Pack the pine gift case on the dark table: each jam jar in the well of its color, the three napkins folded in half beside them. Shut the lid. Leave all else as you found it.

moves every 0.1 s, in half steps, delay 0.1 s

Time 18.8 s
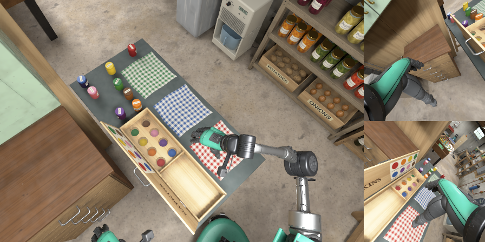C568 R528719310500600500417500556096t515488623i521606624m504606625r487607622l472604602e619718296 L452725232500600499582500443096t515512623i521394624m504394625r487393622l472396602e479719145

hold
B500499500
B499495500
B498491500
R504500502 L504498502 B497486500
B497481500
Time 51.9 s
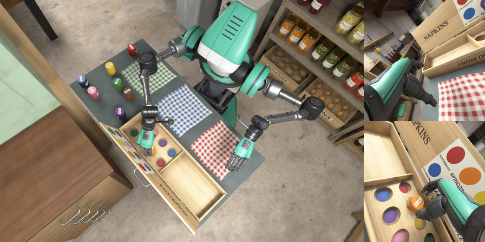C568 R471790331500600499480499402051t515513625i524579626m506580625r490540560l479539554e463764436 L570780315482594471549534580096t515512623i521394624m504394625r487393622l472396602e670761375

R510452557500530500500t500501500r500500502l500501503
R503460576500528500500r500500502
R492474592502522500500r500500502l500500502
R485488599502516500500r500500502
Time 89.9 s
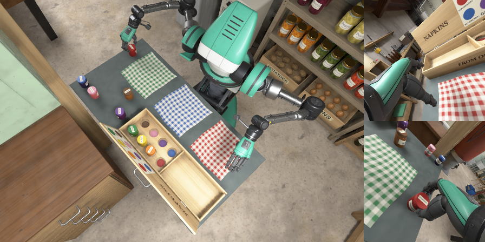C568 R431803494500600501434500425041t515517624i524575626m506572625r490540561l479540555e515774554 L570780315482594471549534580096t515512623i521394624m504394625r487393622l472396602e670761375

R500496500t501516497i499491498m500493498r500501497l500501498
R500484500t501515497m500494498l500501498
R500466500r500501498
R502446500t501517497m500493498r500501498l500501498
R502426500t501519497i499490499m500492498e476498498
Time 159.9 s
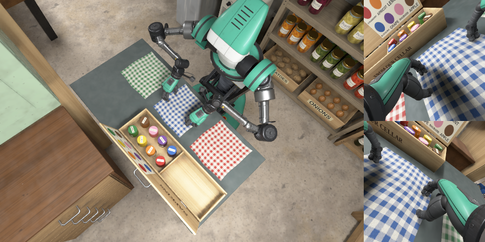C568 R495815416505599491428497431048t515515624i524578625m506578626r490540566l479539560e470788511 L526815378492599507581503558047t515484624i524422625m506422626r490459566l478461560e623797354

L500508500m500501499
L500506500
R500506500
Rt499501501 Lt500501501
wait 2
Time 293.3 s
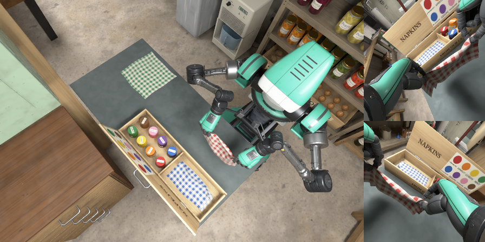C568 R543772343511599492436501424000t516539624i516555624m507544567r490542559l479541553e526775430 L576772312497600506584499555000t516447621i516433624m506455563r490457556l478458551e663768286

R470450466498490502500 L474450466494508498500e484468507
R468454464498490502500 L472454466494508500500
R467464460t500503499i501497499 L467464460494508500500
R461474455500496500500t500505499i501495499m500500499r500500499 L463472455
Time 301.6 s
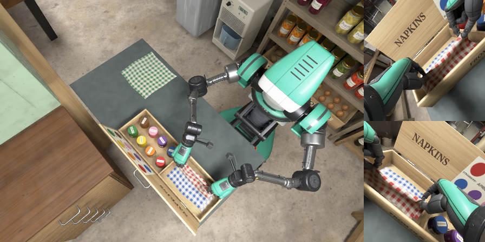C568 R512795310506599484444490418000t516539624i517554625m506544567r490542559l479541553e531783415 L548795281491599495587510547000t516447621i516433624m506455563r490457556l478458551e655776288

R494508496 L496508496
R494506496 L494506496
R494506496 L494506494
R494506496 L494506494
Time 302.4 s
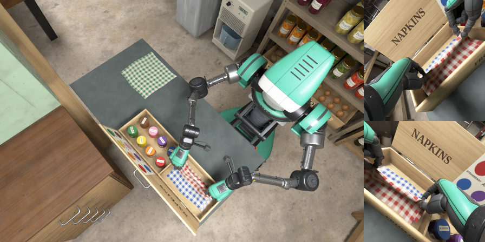C568 R509798307506599484444490418000t516539624i517554625m506544567r490542559l479541553e532784414 L545799278491599495588510547000t516447621i516433624m506455563r490457556l478458551e653778289

R496506494 L494506494
R496506494 L494506494
R494506496 L494508494
R494506496 L494508496498500500500
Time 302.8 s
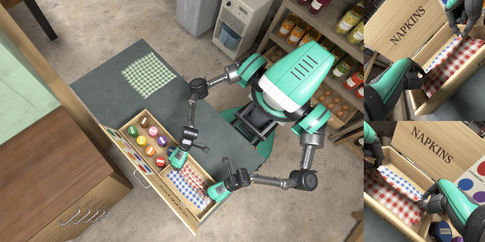C568 R508800306506599484444490418000t516539624i517554625m506544567r490542559l479541553e532784412 L544800277491599495587510547000t516447621i516433624m506455563r490457556l478458551e652778289

R494506496 L494508496
R494506496 L494506496
R494506496 L494506494
R494506494 L494506494
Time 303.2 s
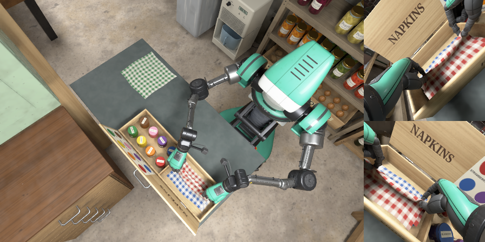C568 R507801305506599484444490418000t516539624i517554625m506544567r490542559l479541553e533785411 L543802276491599495588510547000t516447621i516433624m506455563r490457556l478458551e651779290

R494506494 L494506496
R494506496 L494506496
R494506496 L494506494
R494506496 L494508494
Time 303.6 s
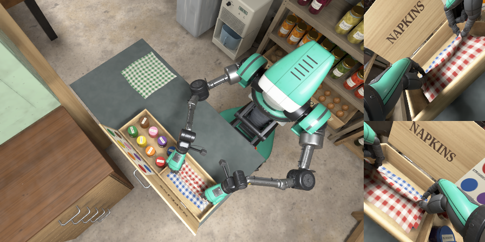C568 R505803304506599484444490418000t516539624i517554625m506544567r490542559l479541553e533785410 L541804275491599495588510547000t516447621i516433624m506455563r490457556l478458551e650779290

R494506496 L494508496
R494506496 L494506496
R496506494 L494506494
R496506494e500494498 L494506494
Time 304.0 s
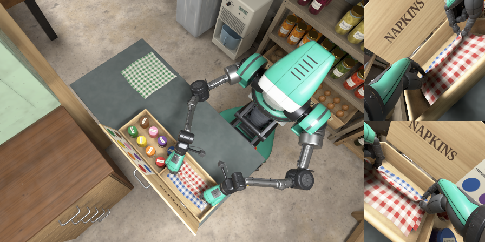C568 R504804303506599484444490418000t516539624i517554625m506544567r490542559l479541553e534785409 L540805273491599495588510547000t516447621i516433624m506455563r490457556l478458551e649780291

R494506496 L494506494
R492506495 L494506494
R494506494 L494506496
R494506494 L494506496
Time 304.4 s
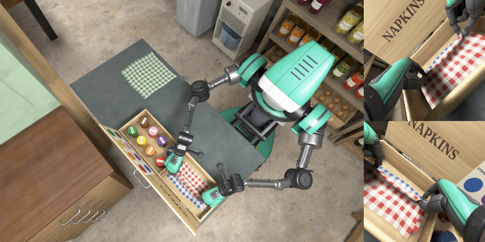C568 R503806301506598484444490418000t516539624i517554625m506544567r490542559l479541553e534784408 L539807272491599495588510547000t516447621i516433624m506455563r490457556l478458551e648780291

R494506496500500502500 L492506493
R494506496 L492506493
R494506496 L494506494
R494504494 L494506494
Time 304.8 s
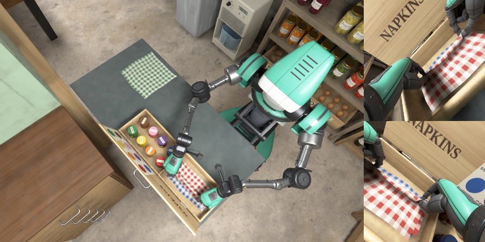C568 R502807300506599484444490418000t516539624i517554625m506544567r490542559l479541553e535784407 L537808271491599495588510547000t516447621i516433624m506455563r490457556l478458551e646780292

R494504494 L494504494
R494506496 L492504493
R494506496 L494504496
R494504496 L494504498
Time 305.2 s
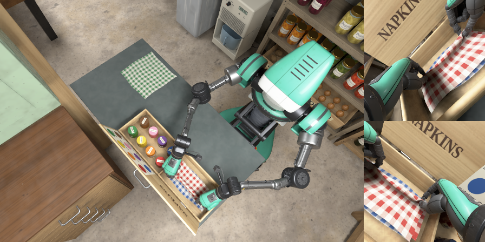C568 R500809299506599484444490418000t516539624i517554625m506544567r490542559l479541553e535784405 L536810269491599495588510547000t516447621i516433624m506455563r490457556l478458551e645781293

hold
hold
hold
hold
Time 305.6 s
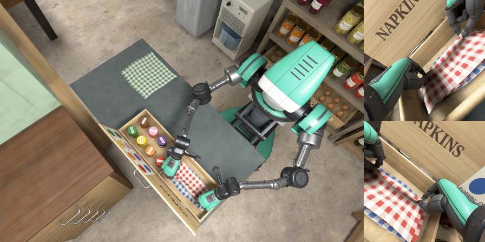C568 R500810298506599484444490418000t516539624i517554625m506544567r490542559l479541553e536784404 L535811268491599495588510547000t516447621i516433624m506455563r490457556l478458551e644781293

hold
R500500500498500500500 L500500498500500502500
R498500500496500502500 L498500496498500504500
R498502498494500504500 L496500496498500506500
R498502498492500505500 L496500496495500510500
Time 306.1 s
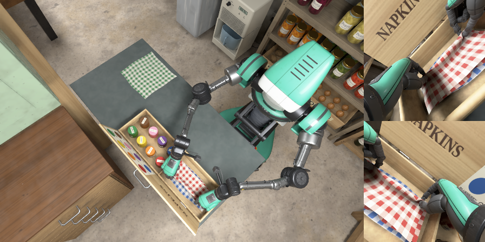C568 R499810298505598482444488418000t516539624i517554625m506544567r490542559l479541553e536785405 L535811268490599494587512547000t516447621i516433624m506455563r490457556l478458551e644781293

R496502498491500507500 L496502494495500510500
R494500498491500507500 L494504494495500510500
R496502498492500505500 L494504496495500510500
R496502498490500505500 L496504496495500510500
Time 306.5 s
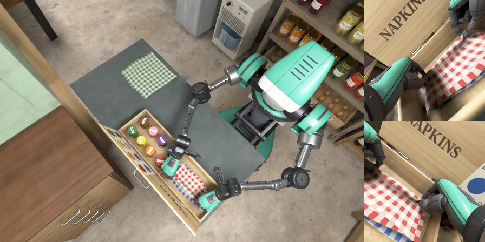C568 R498810297500597477445481419000t516539624i517554625m506544567r490542559l479541553e535787407 L533811267483598491586519547000t516447621i516433624m506455563r490457556l478458551e646783292

R498500498492500505500 L496500494495498508500
R498500500 L496500496498500506500
R500500500498500502500
L500502500500500502500
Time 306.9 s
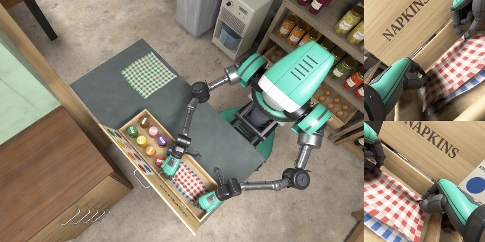C568 R498810296498596472445475420000t516539624i517554625m506544567r490542559l479541553e535789409 L532812266478597488585525547000t516447621i516433624m506455563r490457556l478458551e647785292

hold
R500500500
hold
R500498500t499502499i500498499m500500501r500499501l500500501 L502496500t500498499i501509498m500500502r500500502l500500501
R500496500t499496500i499504500m500500502r500500502l500500503 Lt499511503i500506500m500501505r500503503l500500503
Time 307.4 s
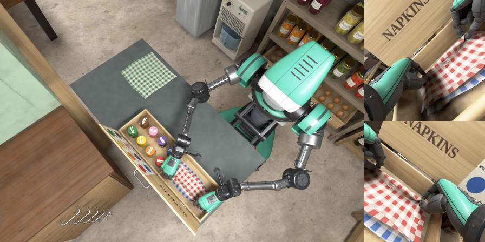C568 R497811296497596471445474420000t516539624i517554625m506544567r490542559l479541553e535789409 L532812266477597488585526546000t516447621i516433624m506455563r490457556l478458551e648785292

R500494500t499491500i498509500m500498505r500497504l500499504 L500494500t499522503i499503501m500500507r500502506l500501505
Rt499490500i498510500r500498504l500499502 Lt499523503m500501509r500502508l501502507
R502496500m500499504r500498504l500500502 L500496502
R502494500l500500502 L500496502t500507500m500501504r500500504
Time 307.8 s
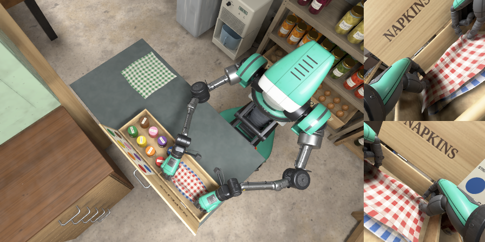C568 R497810296497596471445474420005t515532624i515561625m506543571r490540563l479540557e535789409 L532811265477597488585526546004t515464624i515436625m506456570r490460562l478460556e648785292

Rm500501502 L500494500m500500502r500500502
R500494502r500501501 L502494500
R500492502 L502492500e500490498
R500488500l500499501 L500488502e500488498
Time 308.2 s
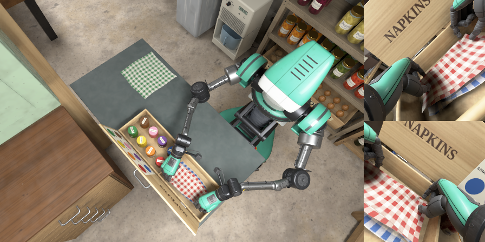C568 R498809296497596471445474420010t515529624i515565625m506543573r490539565l478540559e534789409 L532811265477597488585526546010t515471624i515435626m507457574r490460566l479461559e648785292

R502480500 L500480502
R504474502 L502472502
R508464507502500498500 L506462506500500496500
R511458513506500494500 L507456511502500494500
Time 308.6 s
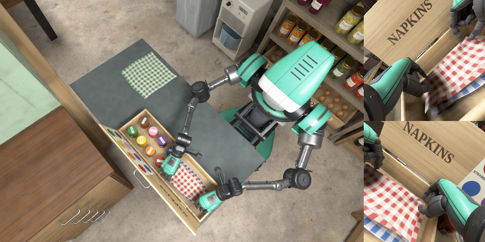C568 R498806296497596471445474420010t515529624i515565625m506543574r490540566l478539560e534787409 L532807266477597488585526546010t515471624i515435626m507457574r490460566l479461559e647782292

R517456517511500493500 L511452517505500490500
R521458519512500493500 L515456519507500486500
R521462517513500491500 L517456519507500486500
R519464517513500491500 L517460519507500486500
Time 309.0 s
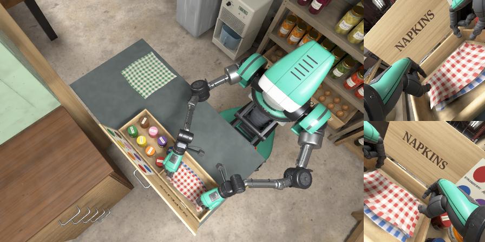C568 R501797300501597477444482419010t515528624i515565625m506543574r490540566l478539560e534782408 L535798269484598491586519547010t515471624i515435626m507457574r490460566l479461559e646777292

R517468515511500493500 L513466517507500488500
R513474515508500495500 L511472515505500490500
R509482511506500496500 L507480509503500492500
R506488506504500496500 L504486504
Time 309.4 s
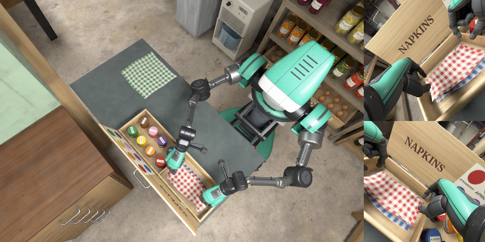C568 R505791303506599485443491418010t515528624i515565625m506543574r490540566l478539560e534778407 L538790273492600496587509548010t515471624i515435626m507457574r490460566l479461559e643772293

R504494502 L502494502502500498500
L502498502
hold
hold
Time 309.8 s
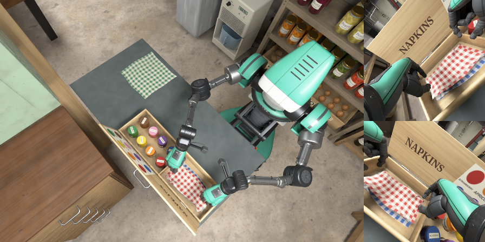C568 R505789304508599487443493418010t515528624i515565625m506543574r490540566l478539560e534777406 L538789273494600497588507548010t515471624i515435626m507457574r490460566l479461559e643771293

hold
B500497500
B500492500
B500485500
B499477500
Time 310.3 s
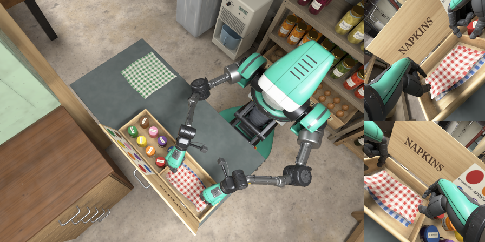C568 R505789305508599487443493418010t515528624i515565625m506543574r490540566l478539560e533777407 L538789274494600497588507548010t515471624i515435626m507457574r490460566l479461559e642771294

B499470500
B499464500
B499459500
B499453500
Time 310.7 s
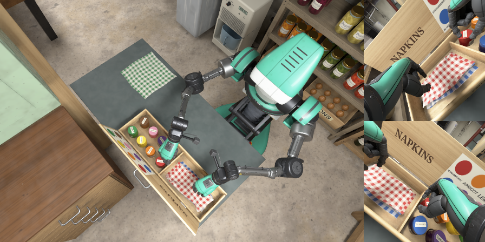C568 R495789316508599487443493418010t515528624i515565625m506543574r490540566l478539560e525777416 L528789285494600497588507548010t515471624i515435626m507457574r490460566l479461559e634771303

B499447500
B499442500
B499438500
B498435500
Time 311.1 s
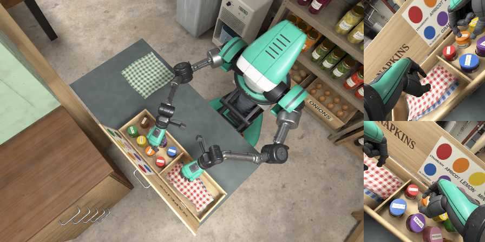C568 R482789330508599487443493418010t515528624i515565625m506543574r490540566l478539560e510777433 L515789299494600497588507548010t515471624i515435626m507457574r490460566l479461559e619771319

B498432500
B498430499
B499428499
B499427500
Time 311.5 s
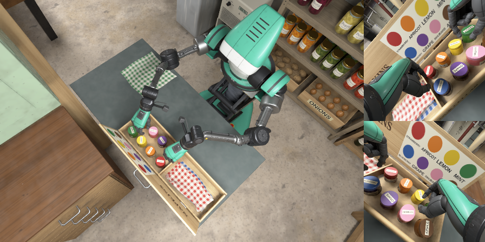C568 R460789355508599486443493418010t515528624i515565625m506543574r490540566l478539560e491777454 L493789324494600497588507548010t515471624i515435626m507457574r490460566l479461559e600771340

B499427500
B498428500
B498429500
B498430500
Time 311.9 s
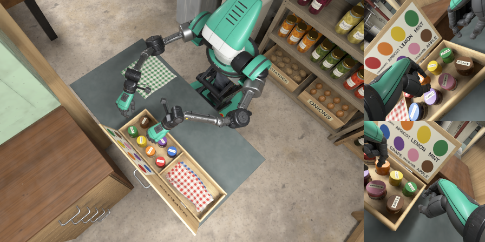C568 R441789375508599486443493418010t515528624i515565625m506543574r490540566l478539560e470777477 L474789344494600497588507548010t515471624i515435626m507457574r490460566l479461559e578771364

B498432500
B499436500
B499440500
B499445499
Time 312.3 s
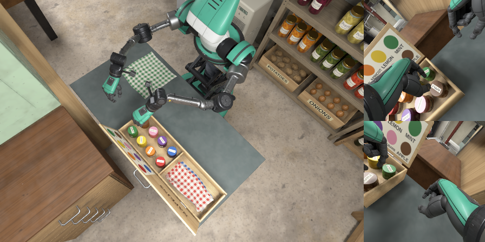C568 R420789399508599486443493418010t515528624i515565625m506543574r490540566l478539560e450777499 L453789368494600497588507548010t515471624i515435626m507457574r490460566l479461559e559771385

B498449500
B499454500
B499460500
B499467500
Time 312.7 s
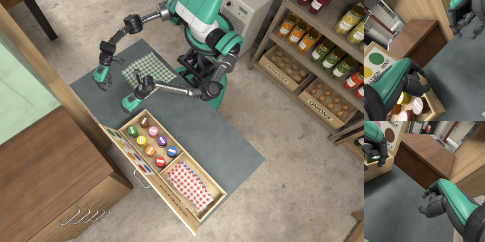C568 R406789415508599486443493418010t515528624i515565625m506543574r490540566l478539560e436777515 L438789384494600497588507548010t515471624i515435626m507457574r490460566l479461559e544771402

B499474500
B500480500
B500487500
B500494500
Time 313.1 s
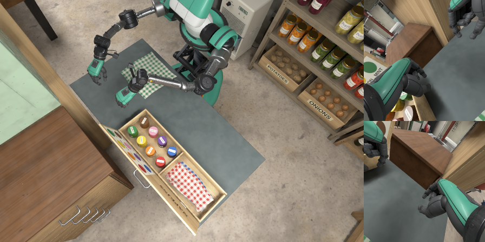C568 R399789422508599486443493418010t515528624i515565625m506543574r490540566l478539560e428777524 L432789391494600497588507548010t515471624i515435626m507457574r490460566l479461559e536771410

hold
hold
hold
hold
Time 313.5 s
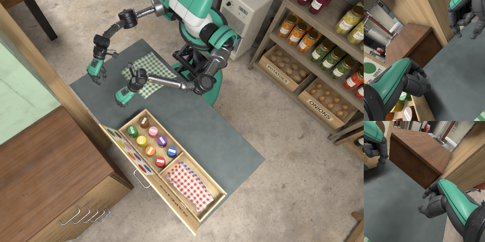C568 R398789423508599487443493418010t515528624i515565625m506543574r490540566l478539560e427777525 L431789392494600497588507548010t515471624i515435626m507457574r490460566l479461559e535771412

hold
hold
hold
R508500507t500497500i500503500 L506500506t500502500i500498500
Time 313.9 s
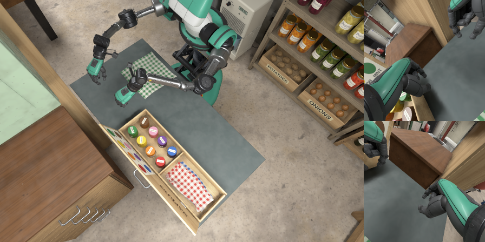C568 R398789423508599486443493418010t515528624i515565625m506543574r490540566l478539560e427777525 L431789392494600497588507548010t515471624i515435626m507457574r490460566l479461559e535771412

R513502515500502500500t500493500i500507500 L513502515500498502500t500507500i500493500
R522502526498504502500 L523502524i500493500
R530504534498504502500 L530504530502496502500
R541506547498504502500 L539506543502494504500
